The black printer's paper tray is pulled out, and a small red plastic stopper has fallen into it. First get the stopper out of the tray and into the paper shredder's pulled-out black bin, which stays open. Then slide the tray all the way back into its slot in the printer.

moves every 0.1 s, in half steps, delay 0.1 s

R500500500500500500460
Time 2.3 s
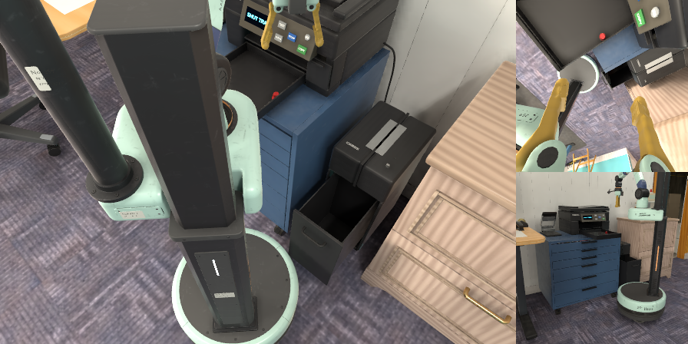C554 R514620421500600500600500505100e485542383

R497504506500496500460
R494508514499488499460
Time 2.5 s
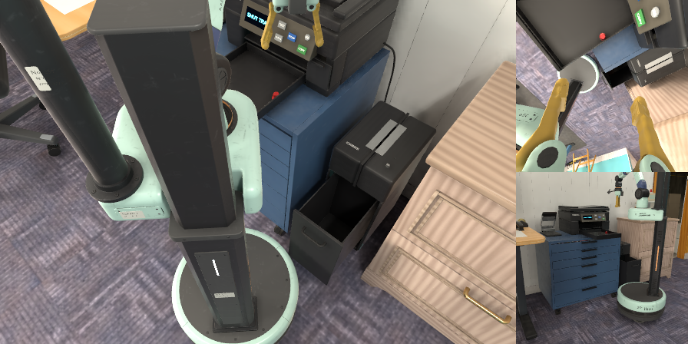C554 R514620421500600500600500505100e485542383

R492514524496478498500
R489520532496470498500
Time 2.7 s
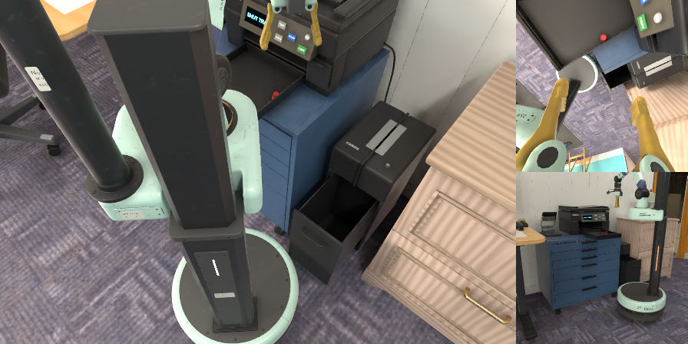C554 R513621423501600499599499511099e485543384

R486524538494466497460
R486524541494464497477
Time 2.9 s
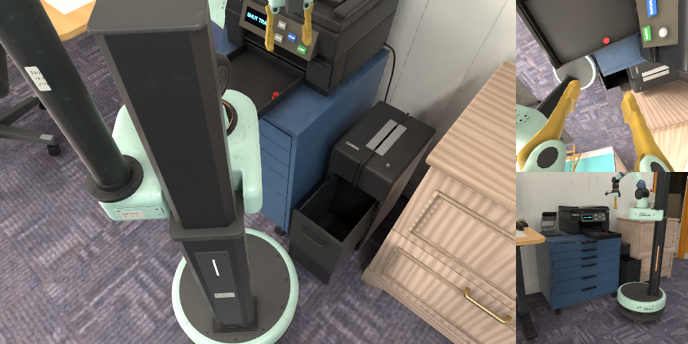C554 R512624426502600497597499523060e486544388

R486524541496464498500
R487524539496464498500
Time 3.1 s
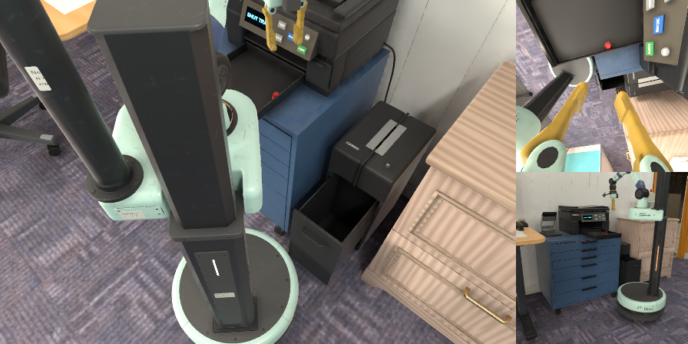C554 R510626431503600494594499535045e486547392

R487522539497462497500
R486522541496462496500
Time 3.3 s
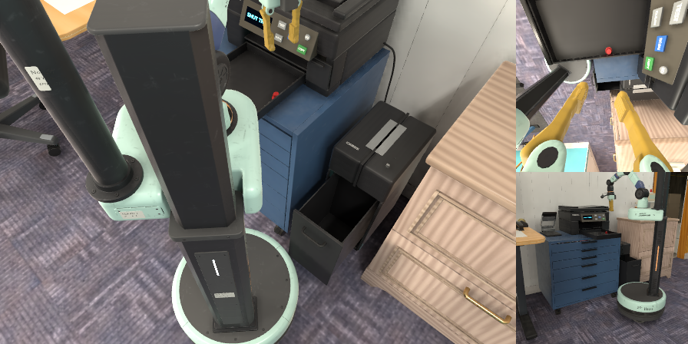C554 R509629435505600493588499548045e486549396

R484524539494464497500
R486524538496466498500
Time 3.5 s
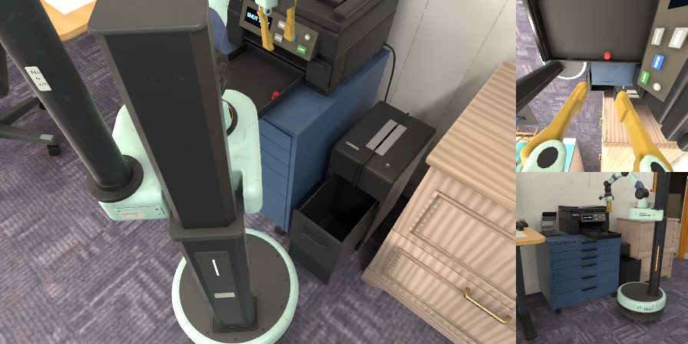C554 R507631439507599491580499559045e486552400

R490518531499472499500
R494512522499480499500
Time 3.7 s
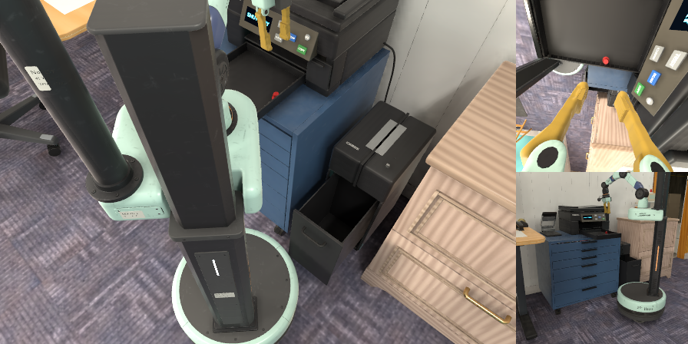C554 R506634443509599491573500569045e485555403

R495506513499488499500
hold
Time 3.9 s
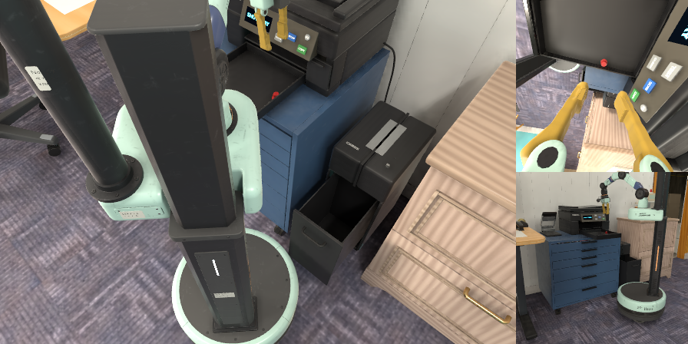C554 R505635445510599490568500573045e485557405

hold
hold
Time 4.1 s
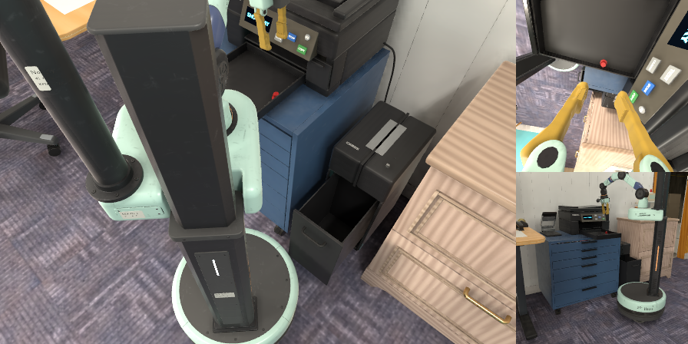C554 R505635445511599490567500574045e485558406

R501504501
R501516501e500514500
R500530500e501530499
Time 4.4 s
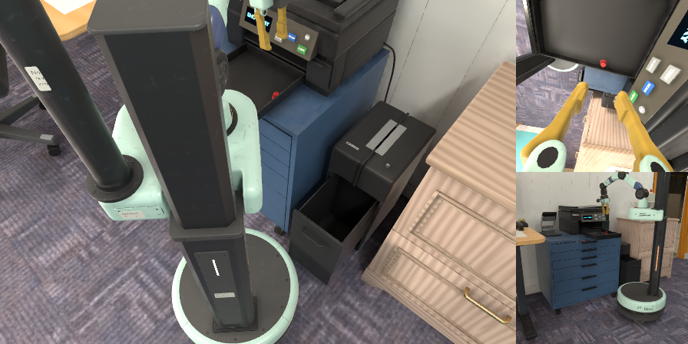C554 R505635445511599491567500574045e485558406

R499540499e501540499
R500550500e501544501
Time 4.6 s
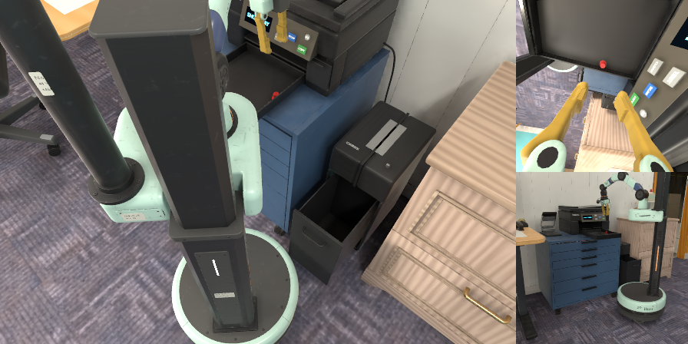C554 R505639445511599491568500574045e485561406

R500550500e501544501
R500544500e500542500
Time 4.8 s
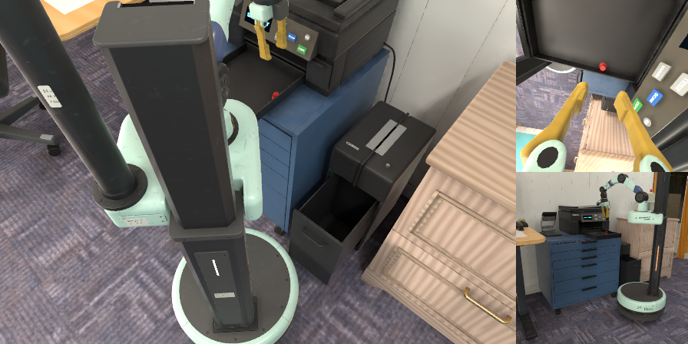C554 R505644445511599490568500574045e485565406

R500540500e500542500
R500540500e501542499
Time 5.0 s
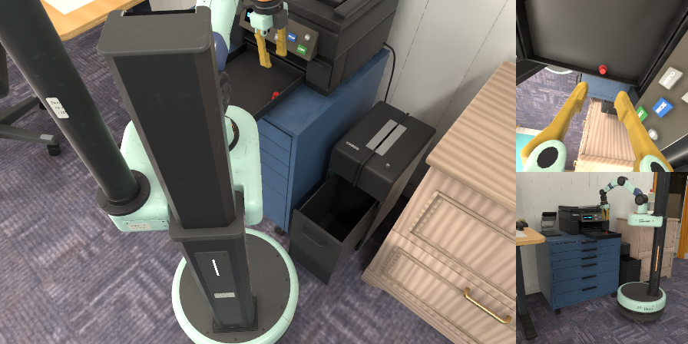C554 R505649445511599490568500574045e485570406

R500542500e500544500
R500544500e500544500
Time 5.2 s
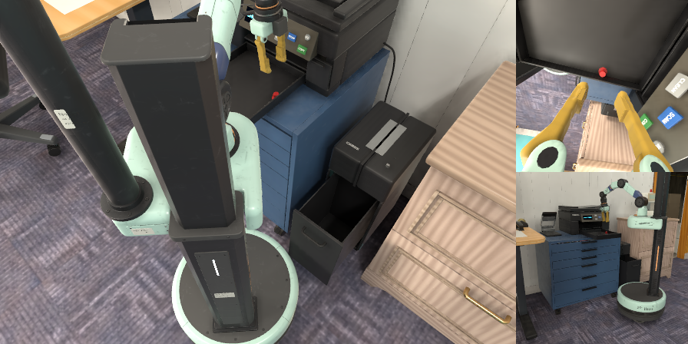C554 R505653445511599490568500574045e485575406

R500544500e500544500
R500544500e500544500
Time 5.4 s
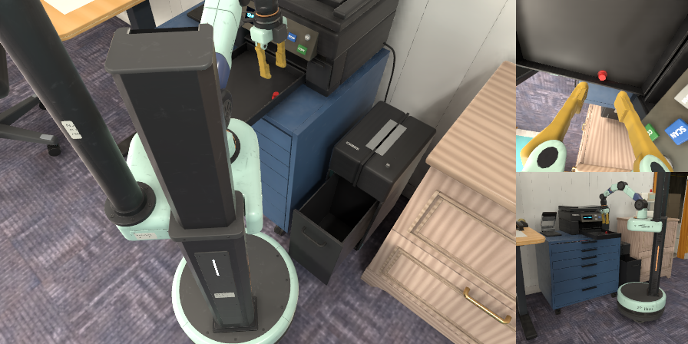C554 R505658445511599490568500574045e485579406

R500542500e500544500
R500538500e501542499
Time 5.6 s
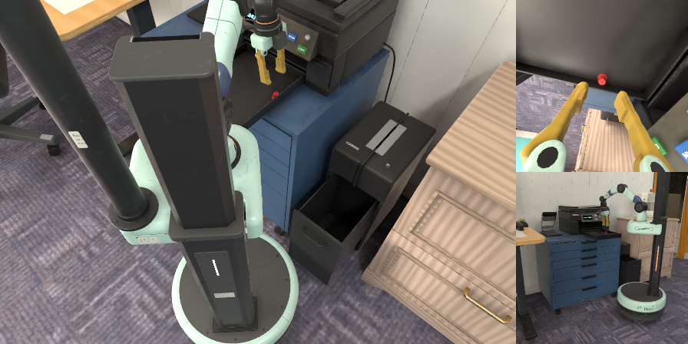C554 R505663445511599491568500574045e485584406

R500526500e500536497
R500512500
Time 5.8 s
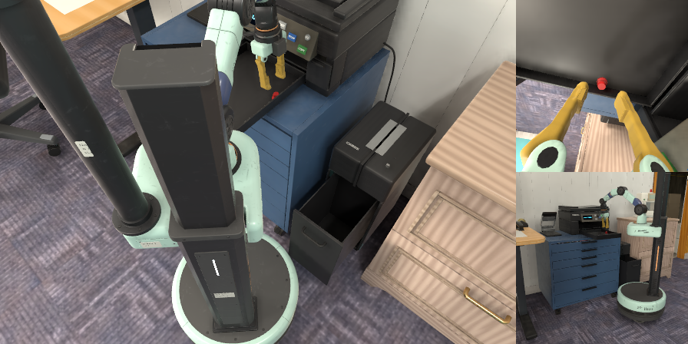C554 R505667445511599490568500574045e485589406

hold
hold
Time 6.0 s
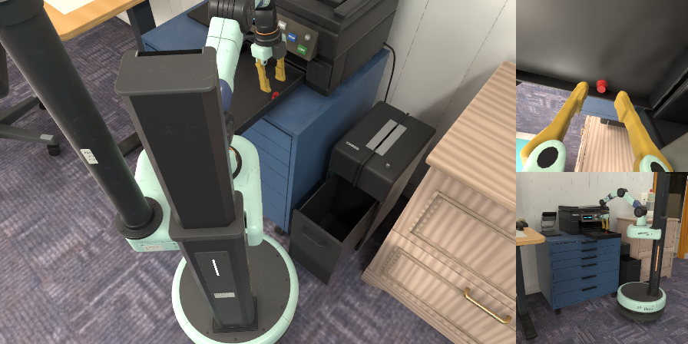C554 R505668445511599491568500574045e485591406

hold
hold
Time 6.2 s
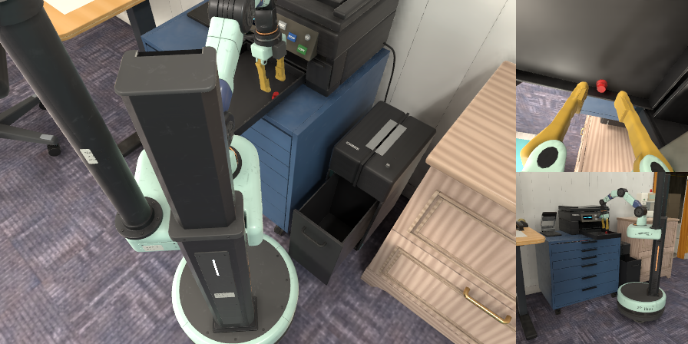C554 R505668445511599491568500574045e485591406

hold
R503512497
R506524497
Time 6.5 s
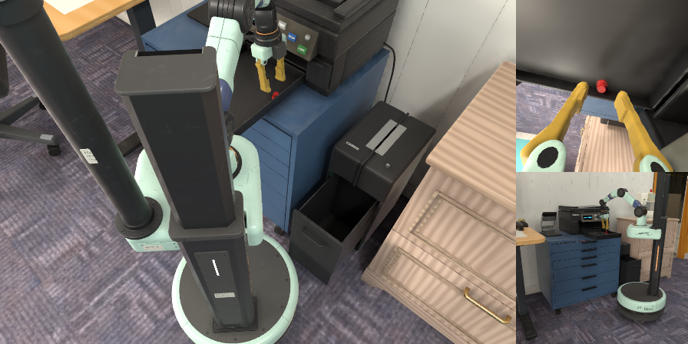C554 R505668445511599491568500574045e485591406

R507530496
R507530496
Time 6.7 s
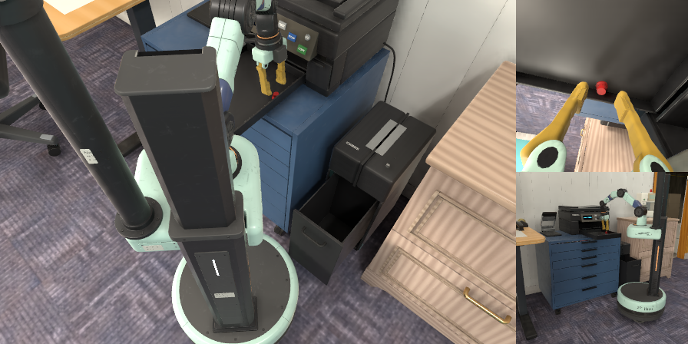C554 R506672445511599490568500574045e485592406

R504528496
R503524497
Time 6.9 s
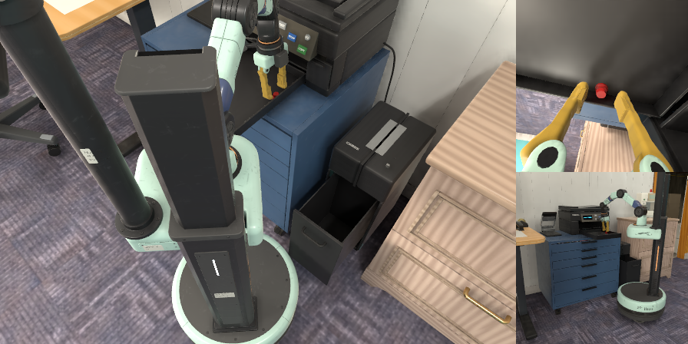C554 R507675444510599490568500574045e486593407

R503514497
hold
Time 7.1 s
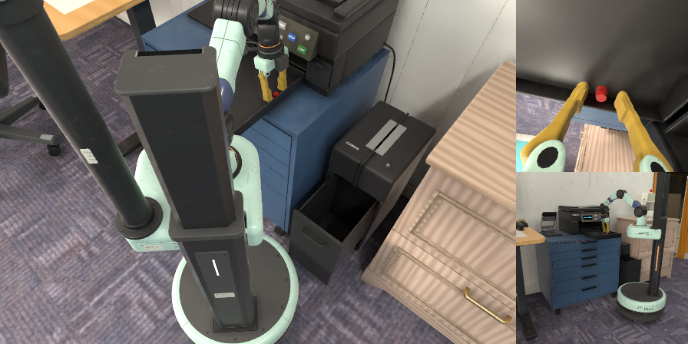C554 R507677444511599490568500574045e486594408

hold
R501500499500500500460
R501500499500500500460
R500500500500500500460
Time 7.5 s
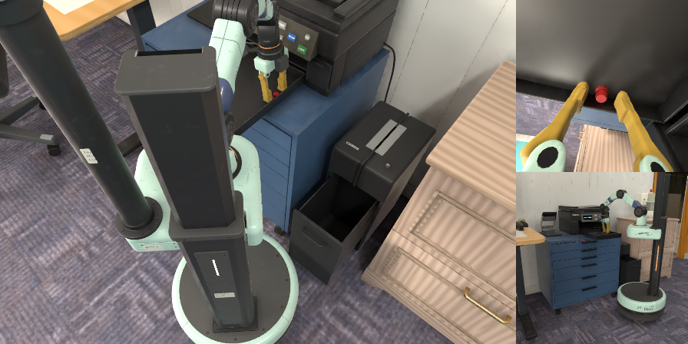C554 R507677444511599491567500574045e486594408

hold
hold
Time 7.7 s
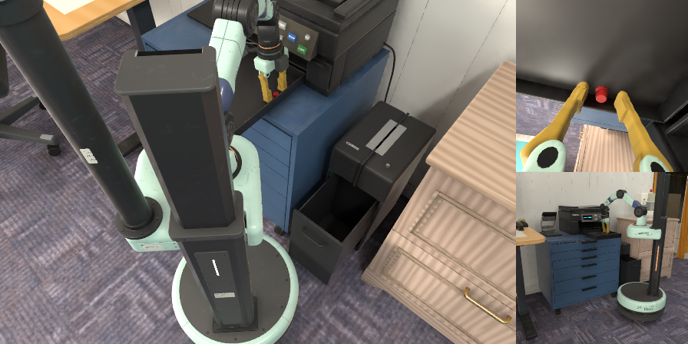C554 R507677444511599491567500574044e486594408

R501500499499500501461
hold
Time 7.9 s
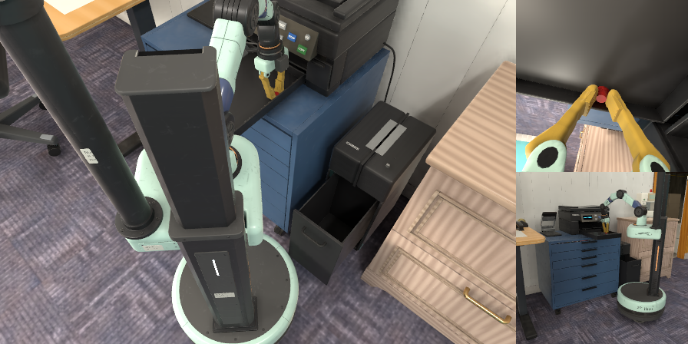C554 R507677444511599491567500574015e486594408

hold
hold
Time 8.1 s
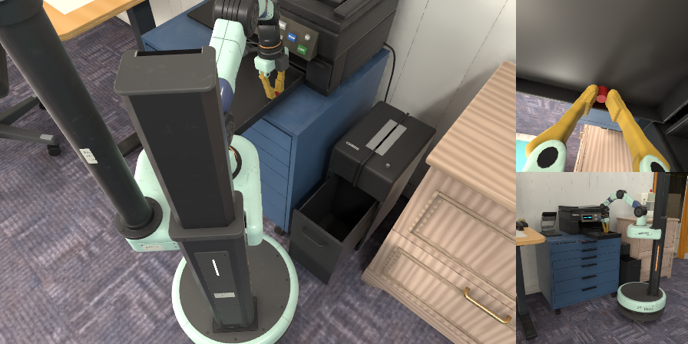C554 R507677444510599490567500574014e486594408

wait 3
R499478501
R496456504501502499500
R493440498503508500500
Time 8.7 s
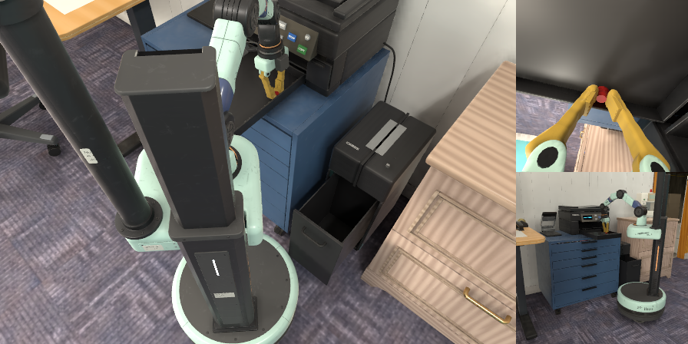C554 R507676444510599490567500574014e486593407

R498440489503518500500
R524456470504528502500
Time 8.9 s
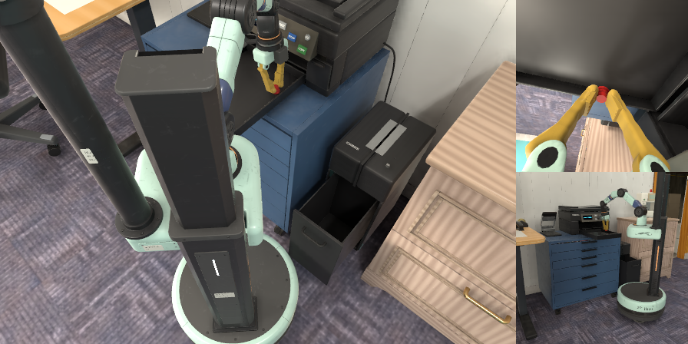C554 R506669444510599491569499572014e485590405

R554476452506534500500
R574490442507538499500
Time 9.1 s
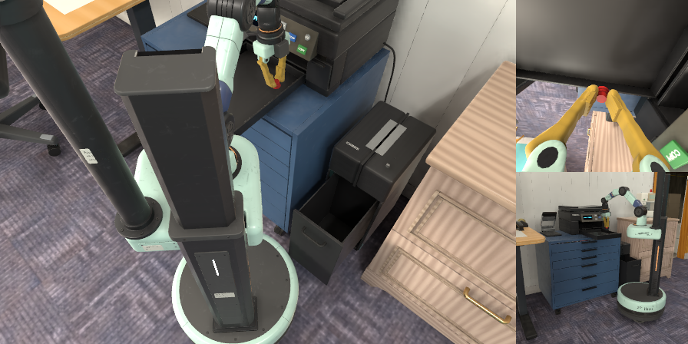C554 R508664442509599492576498565014e486587402

R581498438507538499500
R584500438507538499500
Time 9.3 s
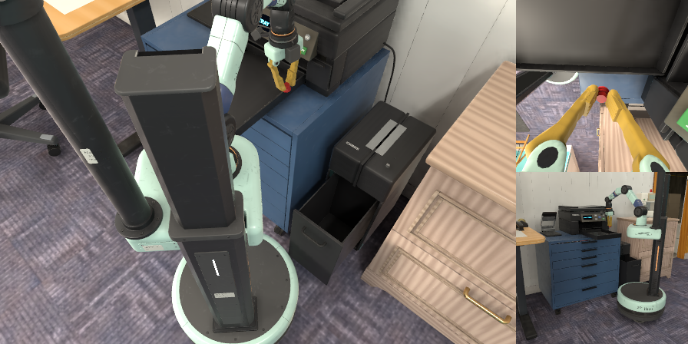C554 R515663436508600494584497554014e489585397

R586500436506538497500
R586500436506540497500
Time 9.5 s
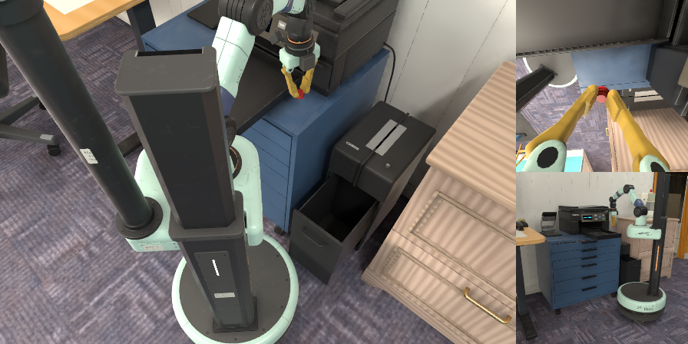C554 R524663429507600496591495542014e492583394

R587502438506540497500
R586504439506538497500
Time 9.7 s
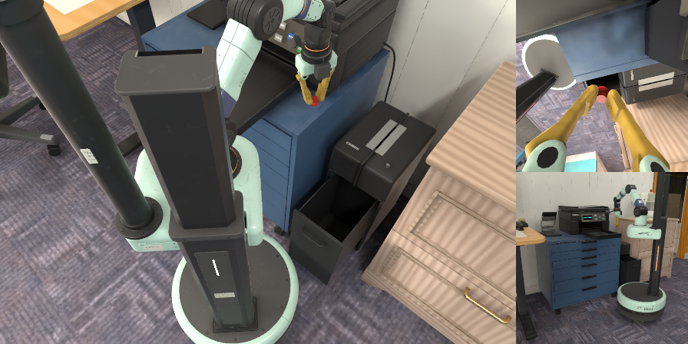C554 R533663422506600498596495529014e496583390

R581508441506538497500
R573518446506538497500
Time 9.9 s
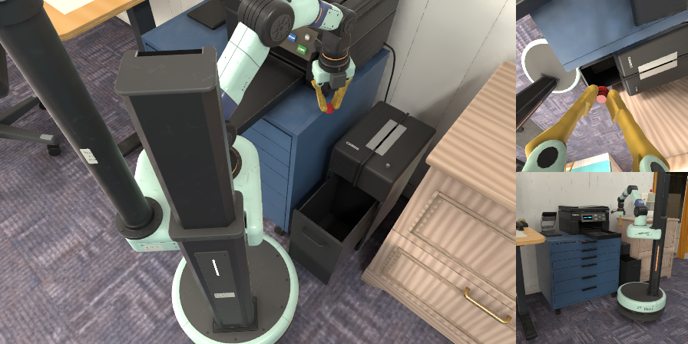C554 R542663416506600500599494515014e501585388

R565530453506538497500
R557546461506540497500
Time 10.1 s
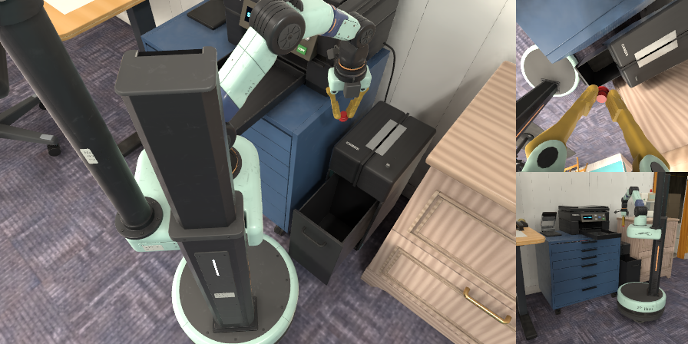C554 R549665410506600501600494501014e505587385

R546560468506540497500
R532580478507538496500
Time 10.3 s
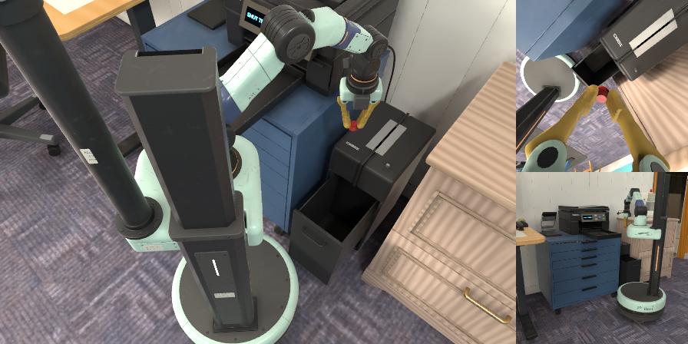C554 R555669405506600503599494486014e509590384

R519596488509538497500
R509606495507536499500
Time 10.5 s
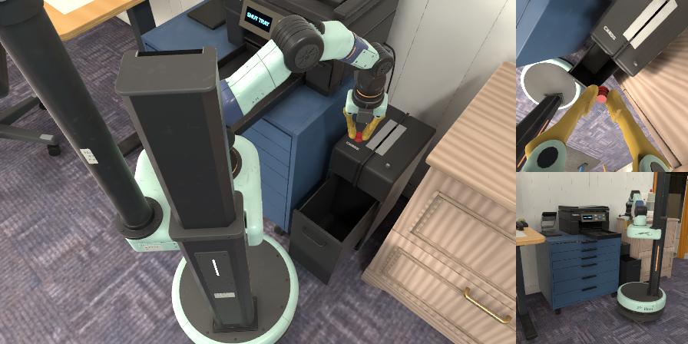C554 R559677403507600504596494473014e513594383

R504612499507534499500
R500614500506530497500
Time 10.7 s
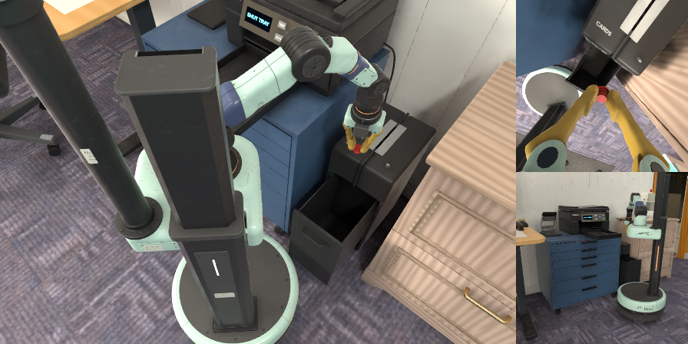C554 R560688402508600506591495460014e517600383

R500614500506524497500
R500612500503514497500
